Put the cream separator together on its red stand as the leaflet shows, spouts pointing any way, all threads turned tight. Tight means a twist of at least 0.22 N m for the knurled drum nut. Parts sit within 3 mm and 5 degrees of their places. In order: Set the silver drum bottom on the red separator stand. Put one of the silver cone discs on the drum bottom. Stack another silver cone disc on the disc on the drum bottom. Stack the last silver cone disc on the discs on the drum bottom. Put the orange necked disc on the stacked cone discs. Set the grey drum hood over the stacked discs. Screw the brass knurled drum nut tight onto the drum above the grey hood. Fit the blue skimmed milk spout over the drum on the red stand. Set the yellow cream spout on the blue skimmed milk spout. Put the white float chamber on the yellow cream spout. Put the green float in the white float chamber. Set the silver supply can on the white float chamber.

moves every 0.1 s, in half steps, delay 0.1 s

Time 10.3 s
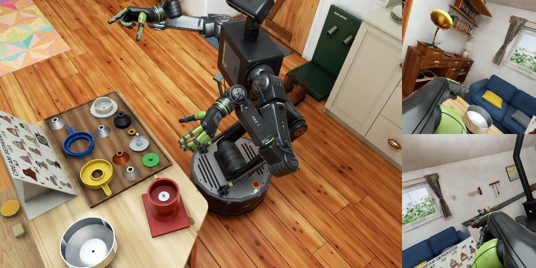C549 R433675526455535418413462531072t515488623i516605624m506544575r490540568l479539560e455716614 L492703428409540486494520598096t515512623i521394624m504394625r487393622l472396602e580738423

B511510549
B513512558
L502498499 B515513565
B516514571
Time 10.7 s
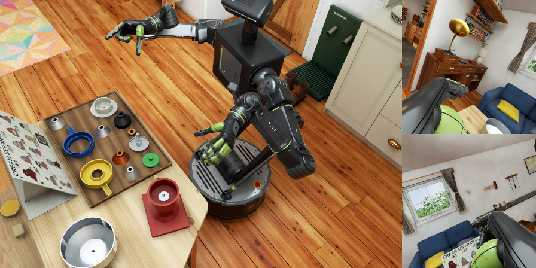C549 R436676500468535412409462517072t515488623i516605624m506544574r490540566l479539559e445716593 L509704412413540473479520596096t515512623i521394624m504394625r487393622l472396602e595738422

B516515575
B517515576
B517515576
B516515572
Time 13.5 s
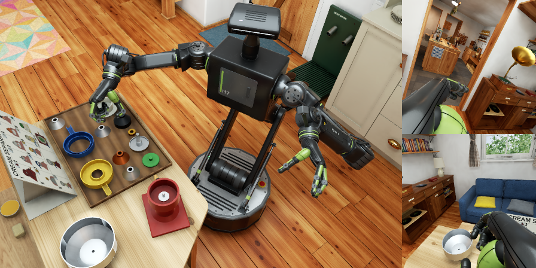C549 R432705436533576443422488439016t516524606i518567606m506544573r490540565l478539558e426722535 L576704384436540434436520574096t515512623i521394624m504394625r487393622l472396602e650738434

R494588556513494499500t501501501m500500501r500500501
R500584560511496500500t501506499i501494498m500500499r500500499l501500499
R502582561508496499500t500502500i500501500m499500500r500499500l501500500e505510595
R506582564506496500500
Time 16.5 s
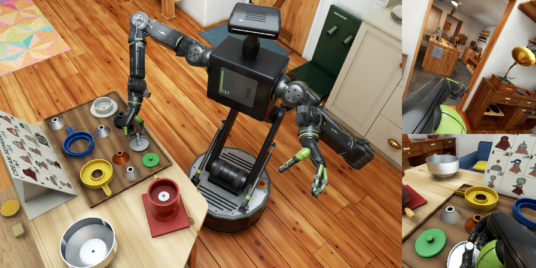C549 R440783488538584460427500431005t517532607i518560608m506544574r490540566l479539560e439708591 L576703384436540434436520574096t515512623i521394624m504394625r487393622l472396602e650738434

Rt500502498i500497498m500500499r500501499l500500499
Rt500504497i501494497m500500497r500500497l500500498
R500496500t501506497i502492496l501500497
R500486500m500500497r500500497
R499470498t501506497m500500497r500500497l501501497
R500448494i501492496m500500497r500500497
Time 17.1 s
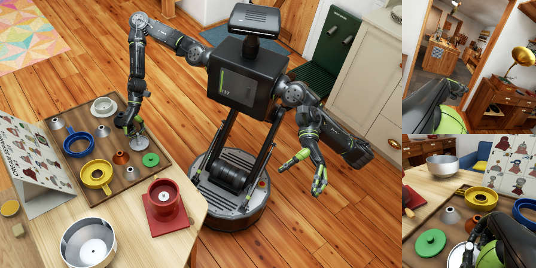C549 R439782488538584460427500431004t518533606i519559608m506544571r490540563l479539557e439708591 L576703384436540434436520574096t515512623i521394624m504394625r487393622l472396602e650738434

R499428486m500500497r500500497l500500498
R491430454501504502500m500500497r500500497l500500498
R485442422500510500500
R480454403500512500500m500500497r500501497l500501498
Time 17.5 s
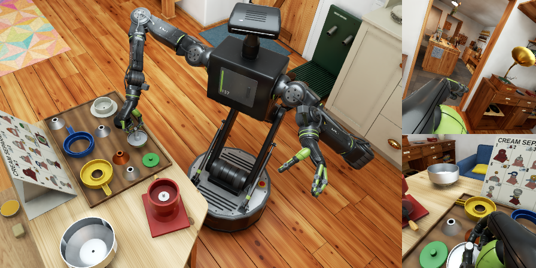C549 R438769483536584460426500433003t518533606i518559608m507544567r490540560l479540554e439706591 L577703384436540434436520574096t515512623i521394624m504394625r487393622l472396602e650738434

R475462396500512500500
R479464395500510500500e463594392
R483462395500510500500m500501498r500501499l500501499e472574382
R490456397499512503500
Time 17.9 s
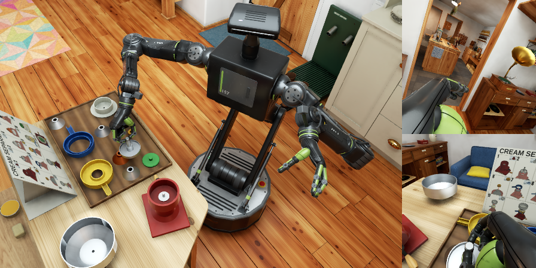C549 R434761461534584457421501439003t518533606i518559608m507544565r490541557l479541552e430728573 L576703384436540434436520574096t515512623i521394624m504394625r487393622l472396602e650738434

R497456398501514502500
R509452402501520502500r499501499
R525450409498528501500
R548452426499534503500
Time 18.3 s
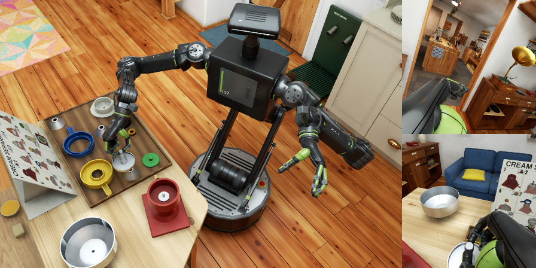C549 R433752438529584455415501448004t518533606i518559608m507545563r490541557l478541551e428737545 L576704384436540434436520574096t515512623i521394624m504394625r487393622l472396602e650738434

R572458447499538503500
R593468468499536503500
R606480485500532500500e537492402
R609490499500526500500e543494411
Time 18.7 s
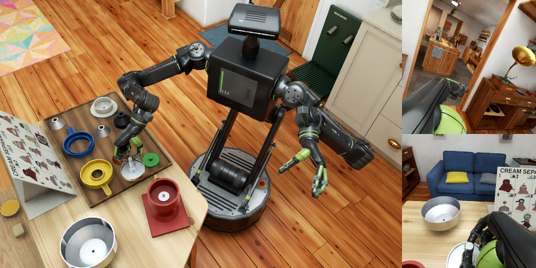C549 R447743425516584448404500471004t518533606i518559608m507545563r490542556l478541551e433737519 L577704384436540434436520574096t515512623i521394624m504394625r487393622l472396602e650738434

R605494506500522500500e542486419
R587498509500518500500e535476435
R564498510500512500500e516456459
R533500509e505460481
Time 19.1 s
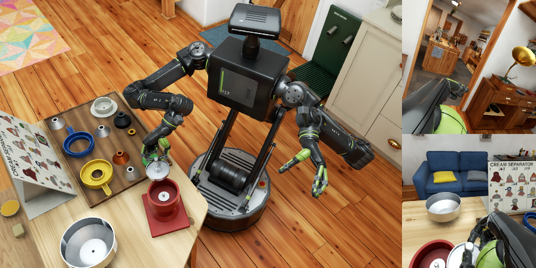C549 R469742425506584446401500489004t518533606i518559608m507545563r490542556l478541551e442734502 L577704384436540434436520574096t515512623i521394624m504394625r487393622l472396602e650738434

hold
R500498504502500499500
R497498503
R499498498
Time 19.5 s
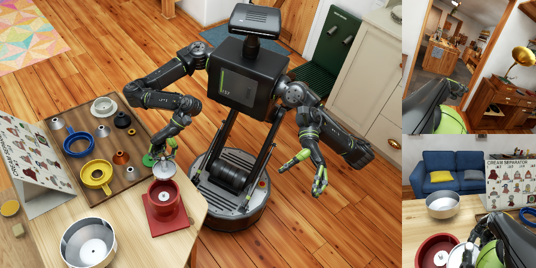C549 R473742425505584446400500491004t518533606i518559608m507545563r490542556l478541551e442729499 L577704384436540434436520574096t515512623i521394624m504394625r487393622l472396602e650737434

R499498481e503486492
R502496461499498503500e510468481
R501496446e514456475
R501498442501500502500e519462471
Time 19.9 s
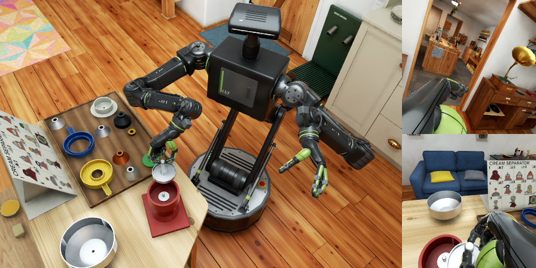C549 R473742421504584446400499491004t518533606i518559608m507545563r490542556l478541551e443726497 L577704384436540434436520574096t515512623i521394624m504394625r487393622l472396602e650737434

R499500442499500503500e526482468
R499510449499500503500e524494474
R498526468
R498538490
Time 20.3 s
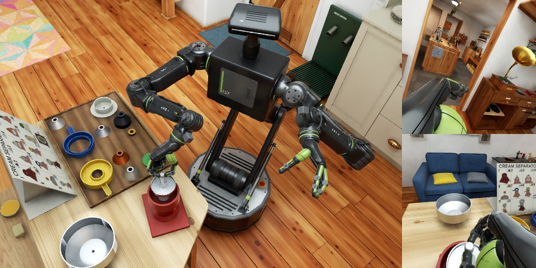C549 R473744408503585447400497491004t518533606i518559608m507545563r490542556l478541551e448721491 L577704383436540434436520574096t515512623i521394624m504394625r487393622l472396602e650737434

R499534503
R500524504
R500520504
R499520503
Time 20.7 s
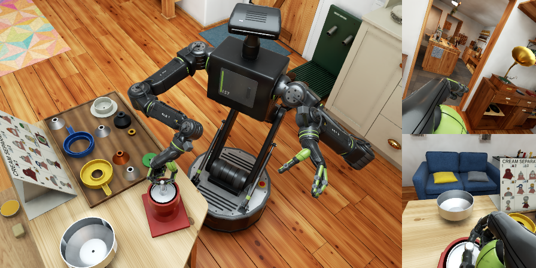C549 R473751406503584446400497491004t518533606i518559608m507545563r490542556l478541551e449725491 L577704384436540434436520574096t515512623i521394624m504394625r487393622l472396602e650737434

R499516503
R499514503
R499508503
hold
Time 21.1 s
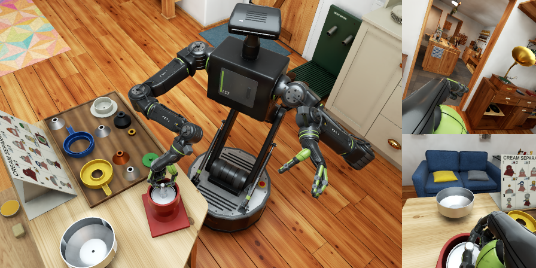C549 R473756406503584446400497491004t518533606i518559608m507545563r490542556l478541551e449727492 L577704384436540434436520574096t515512623i521394624m504394625r487393622l472396602e650737434

hold
Rt499506498r500501500
R499498503
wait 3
R499496503
hold
hold
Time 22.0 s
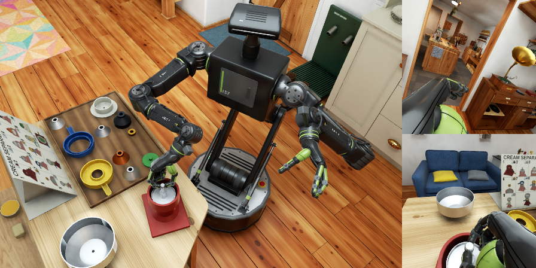C549 R473756406503584446400497491004t518533607i518559608m507545563r490543556l478541551e449727492 L577704384436540434436520574096t515512623i521394624m504394625r487393622l472396602e650737434

hold
Rt500506497
R499500503500498500500t500503499i501496498
R501502502500496500500t500499500i500501500
Rt500497501i500502500
R499500503t500495500i499505500
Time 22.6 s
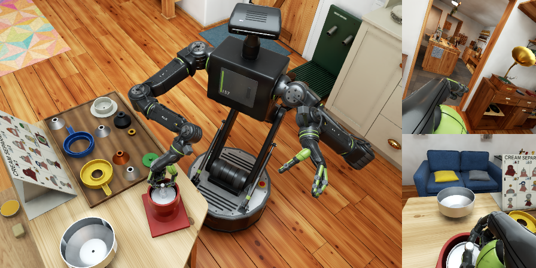C549 R473756406503584446401497489005t518532607i519560608m507545563r490543556l478541551e448728492 L577704384436540434436520574096t515512623i521394624m504394625r487393622l472396602e650737434

R499488503500502500500t499492501i498509500m500499503r500499502l500499501
R501474504t500495500m500499507r500497503l501497503
R501462504498502501500m500498507r500498506l501498505
R499462503t500500499i500501499m500500506r500499504l500499503
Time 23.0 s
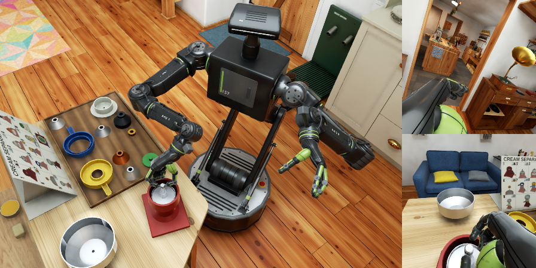C549 R473752406503584446401497490016t517525607i517569608m507543569r490540560l479539554e449726491 L577704384436540434436520574096t515512623i521394624m504394625r487393622l472396602e650737434

R499476503m500500505r500500503l500500502
R499490503r500500502l500500502
Rr500500502l501499502
Rr500500502l501500502
Rr500500502l501500502
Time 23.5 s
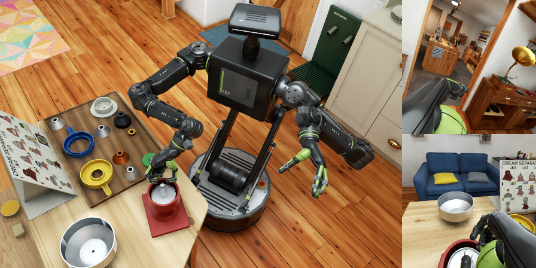C549 R473749406503584446400497491016t517525606i517569607m507543574r490540564l479538558e449724491 L577704384436540434436520574096t515512623i521394624m504394625r487393622l472396602e650737434

Rr500500502
R500496504
hold
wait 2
R483496522502502499500t499495500i499505500
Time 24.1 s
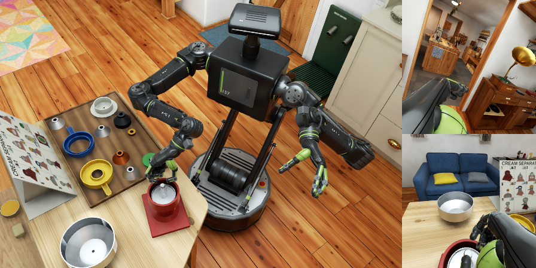C549 R473748406502584446400497491016t517525606i517569607m507543574r490540566l479539559e449724491 L577704384436540434436520574096t515512623i521394624m504394625r487393622l472396602e650737434

R465496542e468496534
R450498560502504499500e456500552
R440500572502506499500i500501500e452506564
R435506577502506499500e451506573
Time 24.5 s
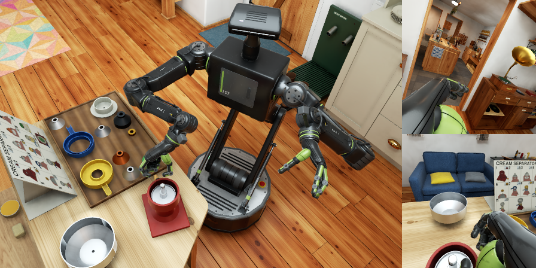C549 R467748414502585447400497492023t516520606i516573607m507543574r490540566l479539559e443724498 L577704384436540434436520574096t515512623i521394624m504394625r487393622l472396602e650737434

R433510577501506497500e455504577
R435520577503508497500
R438530573504508499500
R444550567504508499500
